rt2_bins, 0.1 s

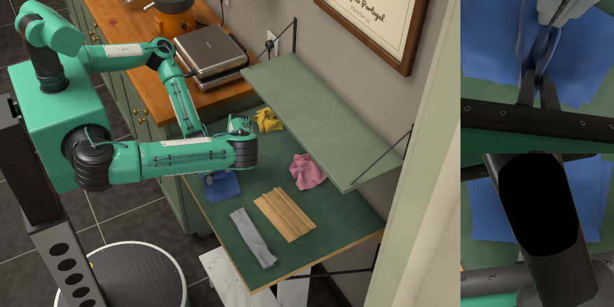R 538 -33 39, -26 0 -96, 0 100 0, 2. L 457 -33 16, 11 -3 -99, -1 -100 3, 9. Base. Camera 25 -1251 1504, 28 63 -72, 89 -45 -5

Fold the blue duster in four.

0 128 128 128 128 128 128 252 128 128 128 129 128 129 245 128 128 128
